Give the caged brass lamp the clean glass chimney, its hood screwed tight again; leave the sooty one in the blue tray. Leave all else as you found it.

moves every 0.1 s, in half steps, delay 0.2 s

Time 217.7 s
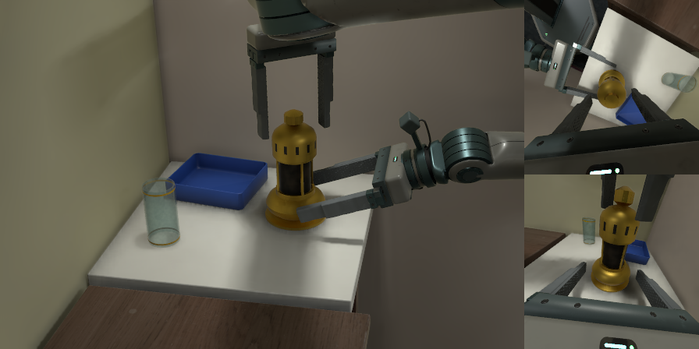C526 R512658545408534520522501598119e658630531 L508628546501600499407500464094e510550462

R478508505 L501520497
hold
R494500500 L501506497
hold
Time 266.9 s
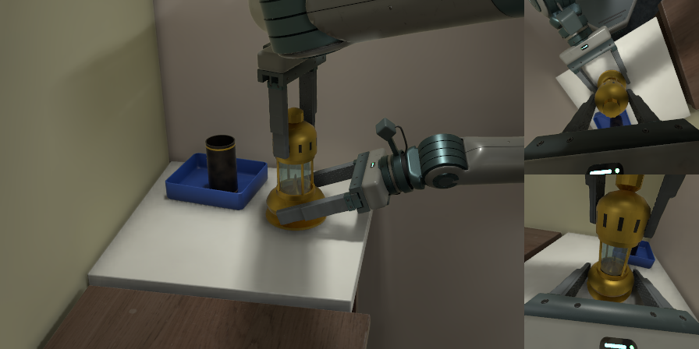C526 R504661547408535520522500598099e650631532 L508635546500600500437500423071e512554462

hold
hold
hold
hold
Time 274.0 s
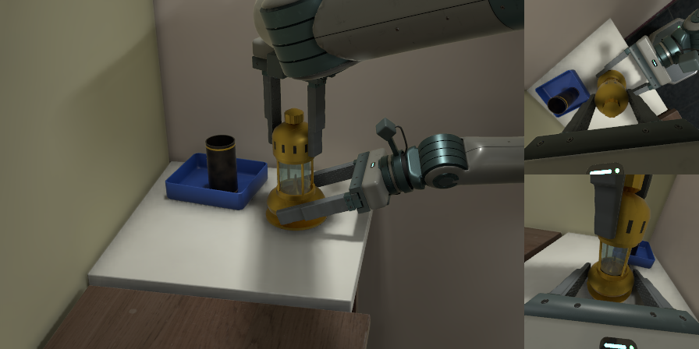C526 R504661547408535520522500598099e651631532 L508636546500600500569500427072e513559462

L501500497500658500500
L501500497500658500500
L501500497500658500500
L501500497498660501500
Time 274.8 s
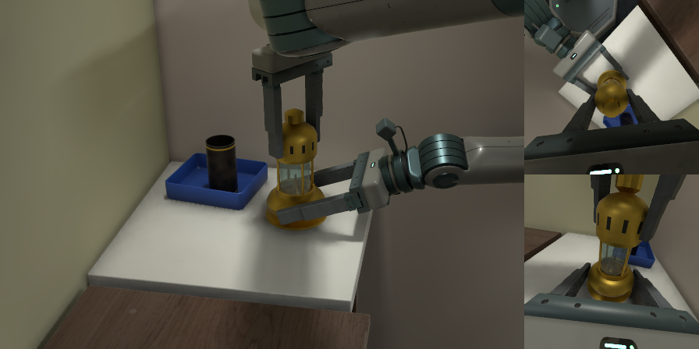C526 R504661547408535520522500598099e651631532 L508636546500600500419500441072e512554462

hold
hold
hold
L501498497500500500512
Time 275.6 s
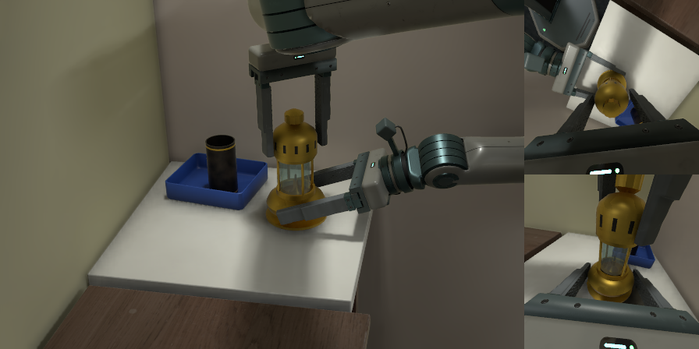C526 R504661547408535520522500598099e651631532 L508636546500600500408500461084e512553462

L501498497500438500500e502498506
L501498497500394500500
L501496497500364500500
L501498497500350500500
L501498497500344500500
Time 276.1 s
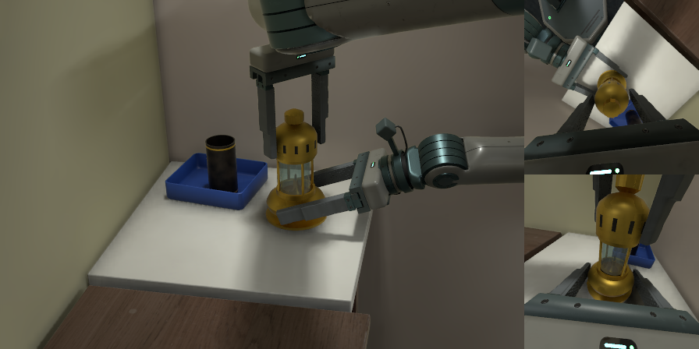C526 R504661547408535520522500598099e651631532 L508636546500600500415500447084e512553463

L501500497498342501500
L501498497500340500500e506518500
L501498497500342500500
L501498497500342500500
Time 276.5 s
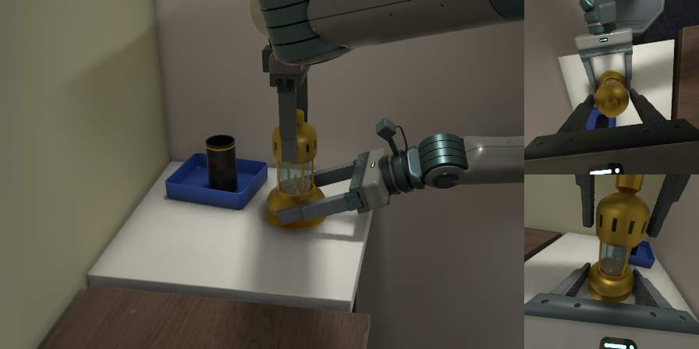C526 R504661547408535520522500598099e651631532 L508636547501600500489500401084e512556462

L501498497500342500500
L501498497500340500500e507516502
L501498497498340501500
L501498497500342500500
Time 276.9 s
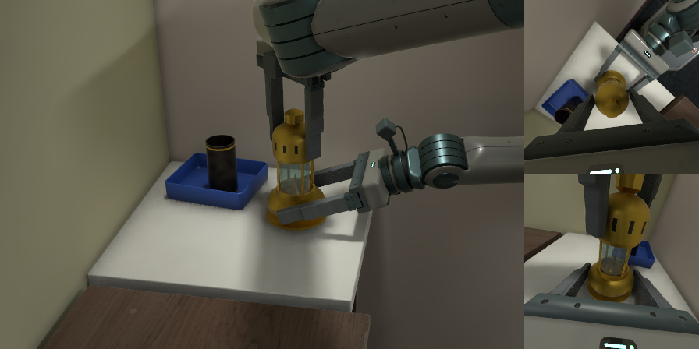C526 R504661547408535520522500598099e651631532 L508636547501600500568500426084e513560462

L501498497500342500500
L501498496500342500500
L501498496500340500500
L501498497500340500500
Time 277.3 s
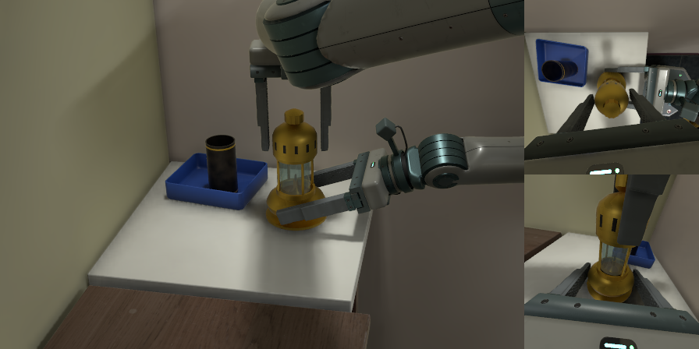C526 R504661547408535520522500598099e651631532 L508636547500600500600500502084e515563462

L501498497500342500500e516526505
L501498497500342500500
L501498496500342500500
L501498496500342500500
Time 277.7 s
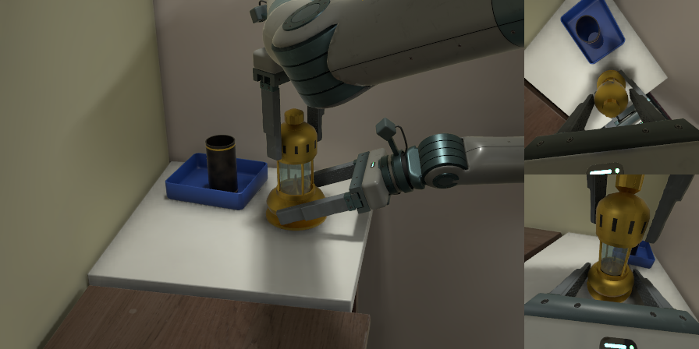C526 R504661547408535520522500598099e651631532 L508636547500600500564500577084e517568462

L501498497500342500500e521530508
L501498497500342500500
L501498497500340500500
L501498497500340500500
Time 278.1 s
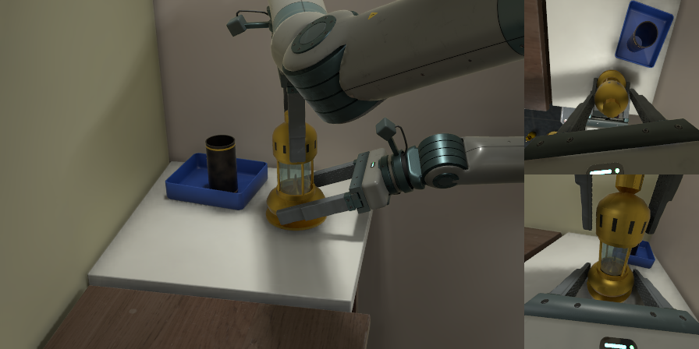C526 R504661547408535520522500598099e651631532 L508636546500600500495500600084e520573462

L501498497500358500500e526526511
L501498496499402503500
hold
hold
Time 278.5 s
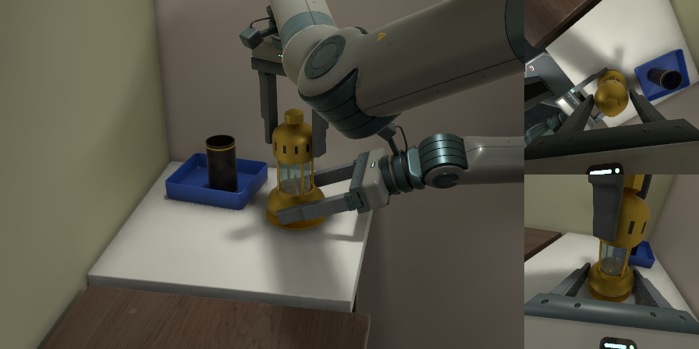C526 R504661547408535520522500598099e651631532 L508636547501600500416500554084e524578463

L501498497500494500500
hold
hold
L501498497502500499460
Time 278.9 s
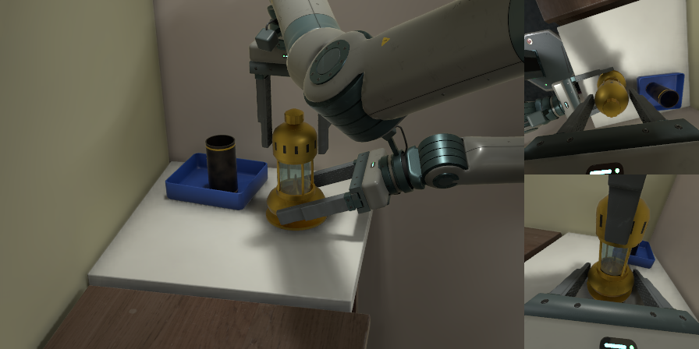C526 R504661547408535520522500598099e651631532 L508636546500600499406500534084e525579464

L501498497500500500460
L501498497500500500490
L501498497500500500490
L501498497500516500490
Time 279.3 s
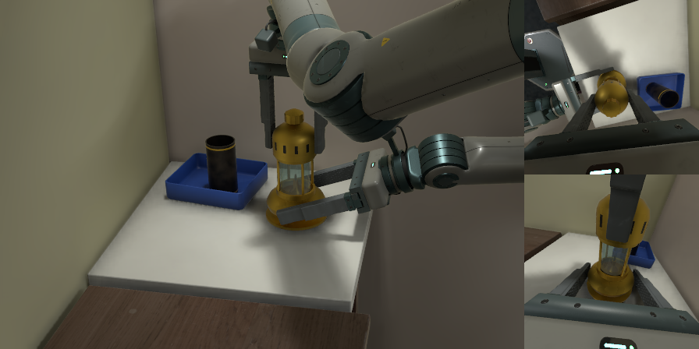C526 R504661547408535520522500598099e651631532 L508636546500600500406500533072e525579464

L501498497502554499500
L501498497502594499500
L499498498502620499500
L499498498502632499500e475470493
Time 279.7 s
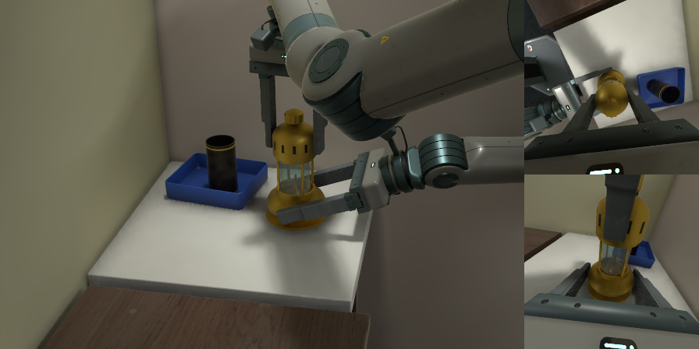C526 R504661547408535520522500598099e651631532 L508636546500600500411500546072e525578464

L499498498502636499500
L499498498500638500500
L499498498500640500500
L499498498500640500500e479466498
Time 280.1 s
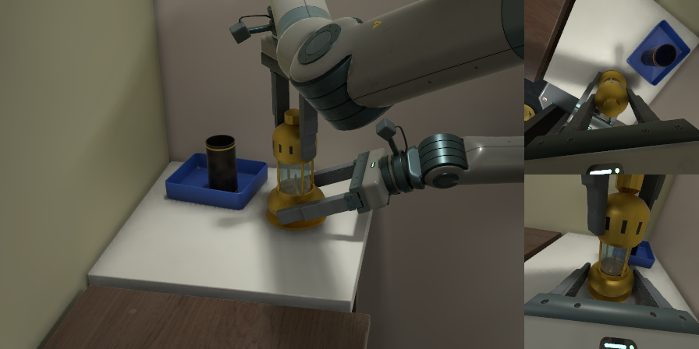C526 R504661547408535520522500598099e650631532 L508636546500600500462500593072e522574463

L499498498500640500500
L499498498500640500500
L499498498500638500500
L499498498500638500500
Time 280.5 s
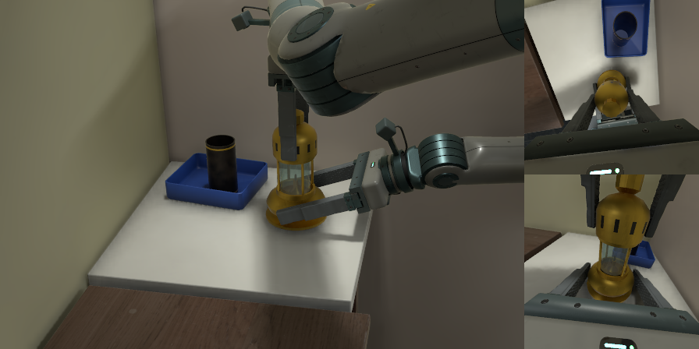C526 R504661547408535520522500598099e650631532 L508636546500600500536500593072e518570462

L499498498500638500500e487470506
L499498498500640500500
L499498498500640500500
L500498500500640500500
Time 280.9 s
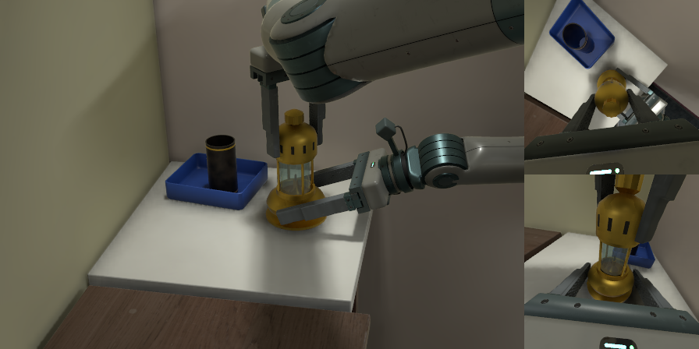C526 R504661547409535520522500598099e650631532 L508636546500600500590500544072e516566461

L500500500500640500500
L502500499500640500500
L502500499500640500500e494474506
L502500499500640500500
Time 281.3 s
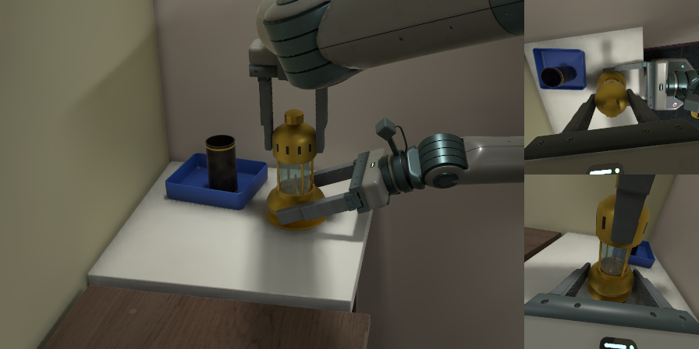C526 R504661547409535521522500598099e650631532 L508636546500600500596500471072e514562462

L502500499500640500500
L502500499500634500500
L502500499500622500500
L501500497500606500500
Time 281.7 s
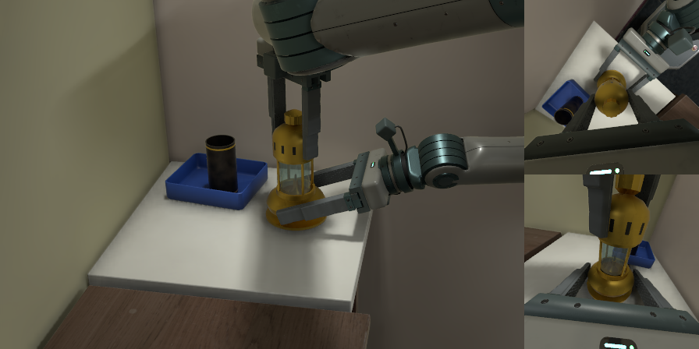C526 R504661547408535521522500598099e650631532 L508636546500600500550500413072e513558462

L501500497500588500500
L501500497500572500500
L501500497500556500500
L501500497500546500500
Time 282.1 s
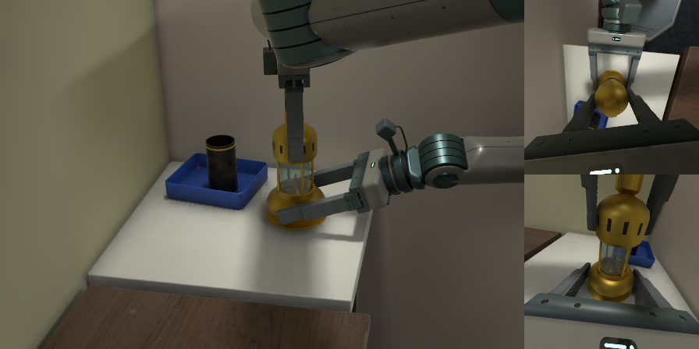C526 R504661547408535521522500598099e650631532 L508636546500600500496500400072e512557462

L501498497500536500500
L501498497500528500500e500490506
L501498497500520500500
L501498497500514500500
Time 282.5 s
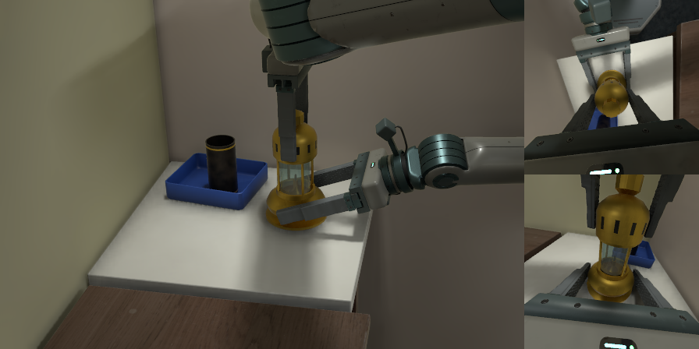C526 R504661547408535521522500598099e650631532 L508636546500600500474500404072e512556462

L501498497500510500500
L501498497500508500500
L501498497500508500500
L501498497500508500500
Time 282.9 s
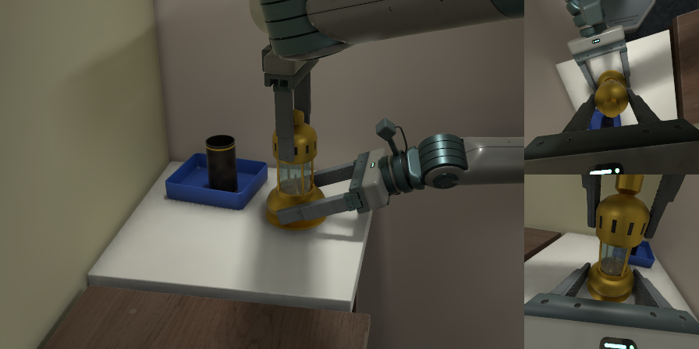C526 R504661547409535521522500597099e650631532 L508636546500600500465500406072e512555462

L501498497500508500500
L501498497500508500500
L501498497500510500500
L501498497500510500500
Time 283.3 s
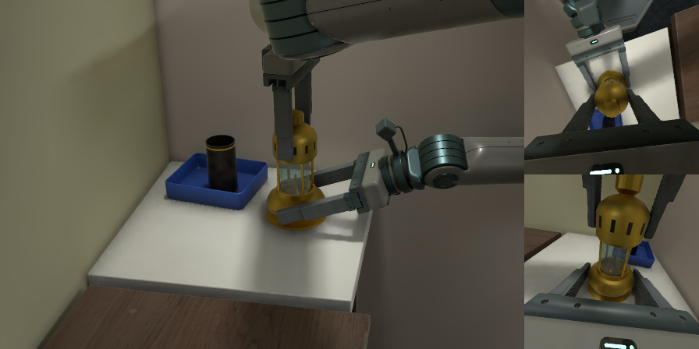C526 R504661547409535521522500597099e650631532 L508636546500600500462500408072e512555462

L501500497500510500500
L501500497500510500500
L501500497500514500500
L501500497500518500500
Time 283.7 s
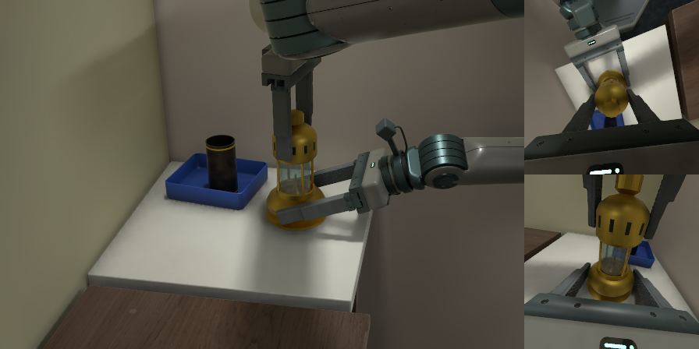C526 R504661547409535521522500597099e650631531 L508636546500600500458500409072e512555462

L501500497500522500500
R501498497500500500500 L501498497500498500500
R501498497500498500500
hold
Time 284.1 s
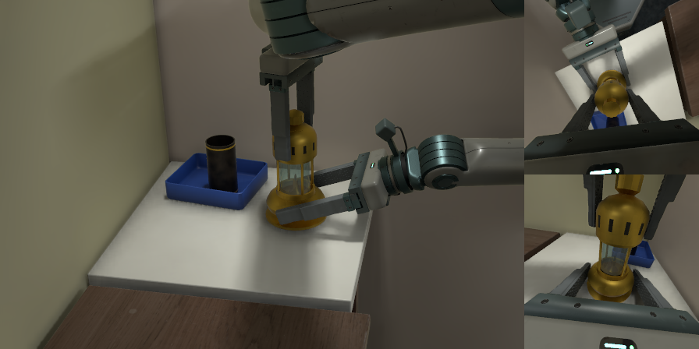C526 R504661547409535522524500597099e650631530 L508636546500600500452500412072e512555463

hold
hold
L501498497500504500500
L501498497500508500500
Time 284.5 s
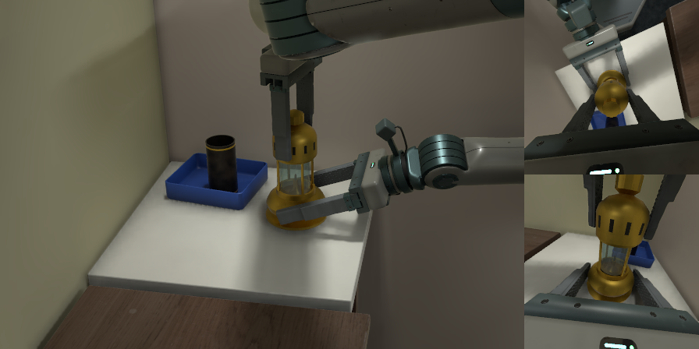C526 R504661547409535521523500597099e650631531 L508636546500600500455500411072e512555462

L501498497500510500500
hold
hold
hold
hold
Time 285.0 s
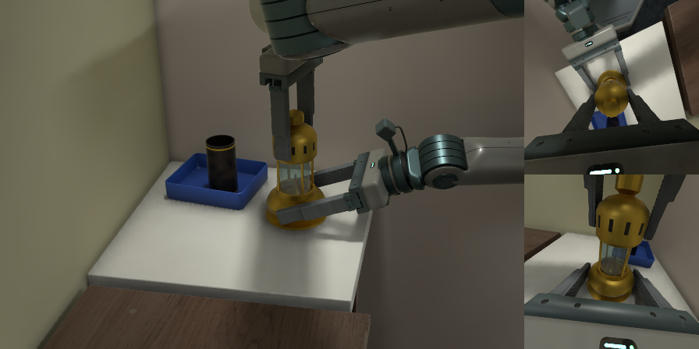C526 R504661547409535521523500597099e650631531 L508636546500600500453500412072e512555463

L501498497500510500500
L501498497500514500500
hold
hold
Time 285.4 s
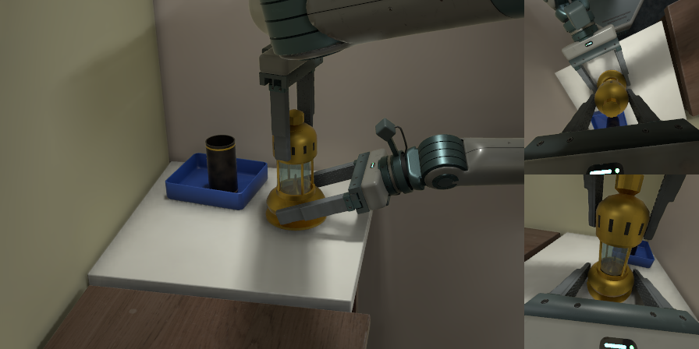C526 R504661547409535522523500597099e650631530 L508636546500600500452500412072e512555463

hold
hold
L501498497500512500500
L501498497500516500500
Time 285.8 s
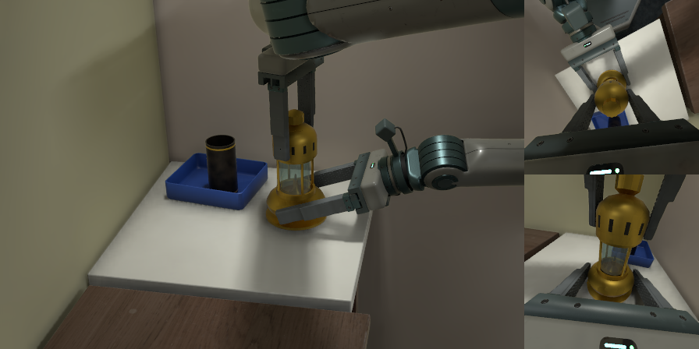C526 R504661547409535523524500597099e650631529 L508636547501600500449500414072e512555463

L501498497500516500500
hold
hold
hold
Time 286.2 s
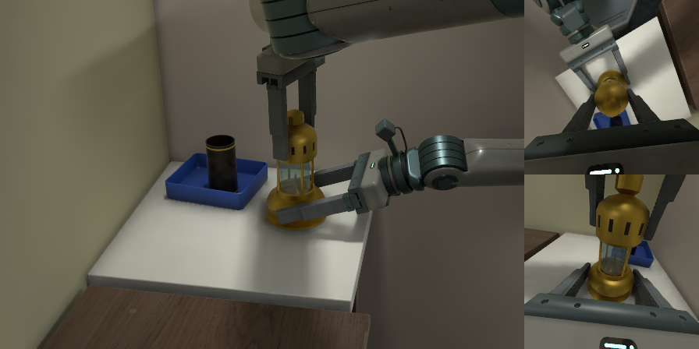C526 R504661547409535523524500597099e650631529 L508636547501600500446500416072e512555463

hold
R501498497500496500529 L501498496501504502540
L501498496501504502540
L501498496500504500540
L503498497500502500517
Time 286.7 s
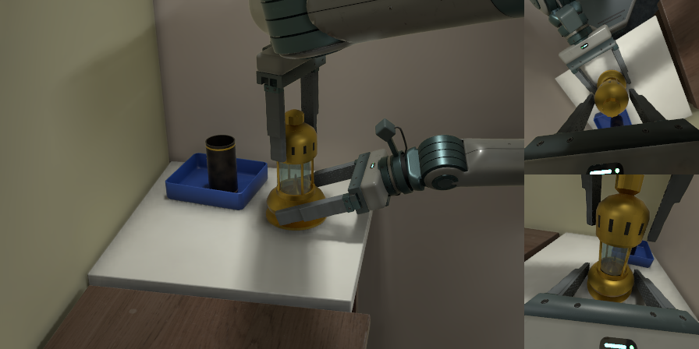C526 R504661547409535522524500597119e650631529 L508636547500600500444500417098e512555463

hold
hold
R509494495 L501486497
R525488492 L501468497
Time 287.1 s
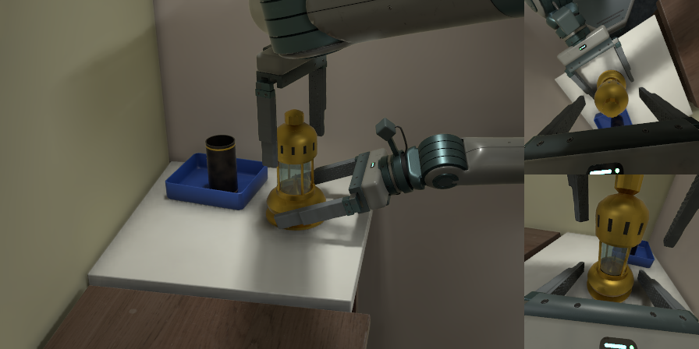C526 R504661547409535521523500597128e651631531 L508636546500600500443500418128e512555463

R550480486 L501440497
R574470481 L501412497502500499500
R591462475 L503394495508500504500e471440480
R602458472 L506384492518500509500
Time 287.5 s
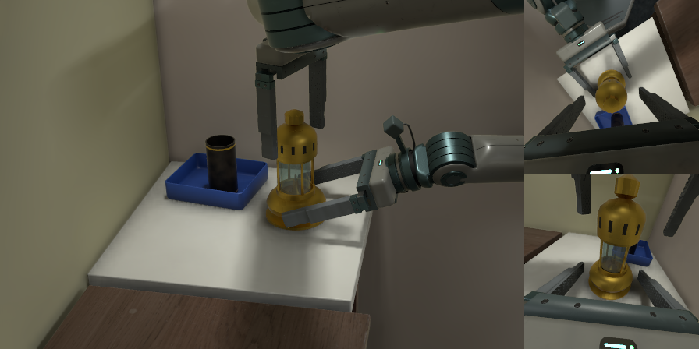C526 R508659546409535521523500597128e654631531 L508631546500600500443500418128e511553462

R602458472e600474477 L511390482524500516500
R599460475e595472476 L519402469529500518500
R586466479 L523420461526500517500
R568474483 L523440461521500512500
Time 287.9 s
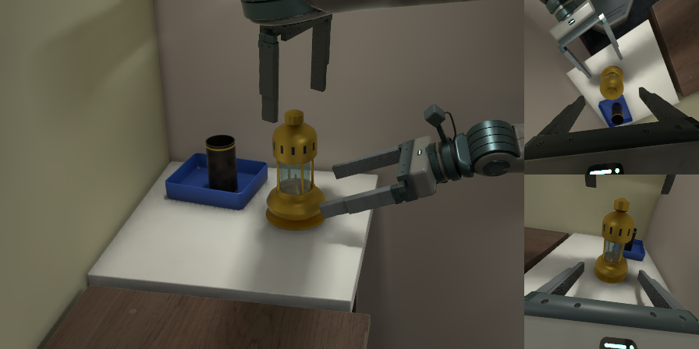C526 R522654543409535521523501597128e668628530 L509616546496600506443503418128e506544457

R546480487 L518462471513500507500
L512478484
R511494496 L506490492503500501500
hold
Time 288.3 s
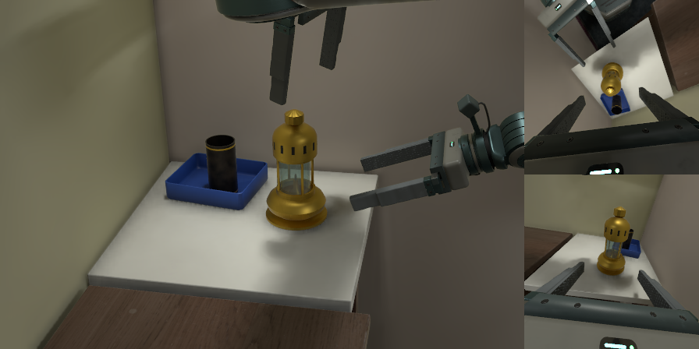C526 R534649540409535521523500597128e680624527 L512605540487597519442509419128e500539446

hold
hold
hold
hold
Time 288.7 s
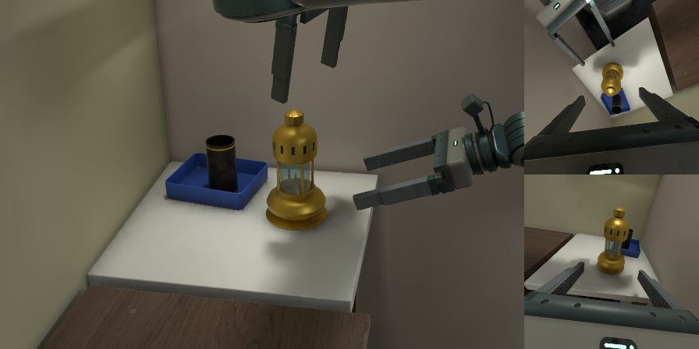C526 R535649540409535521523500597128e681623526 L513605540487597520442509419128e499539444

hold
hold
hold
hold
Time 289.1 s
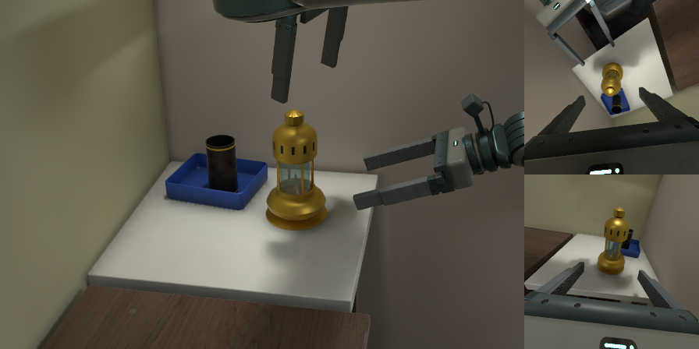C526 R535649540409535521523500597128e681623526 L513605540487597520442509419128e499539444

hold
hold
hold
hold
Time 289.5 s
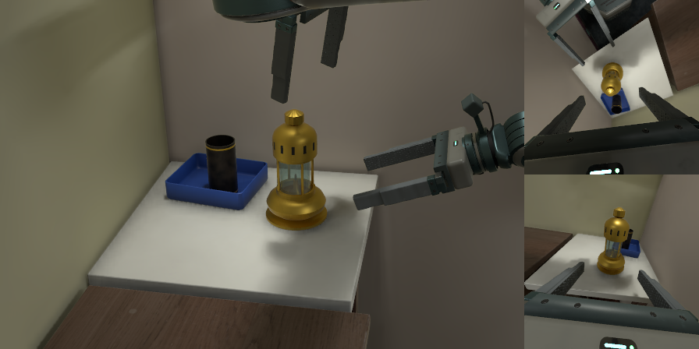C526 R535649540409535521523500597128e681623526 L512605540487597520442509419128e499539444

done
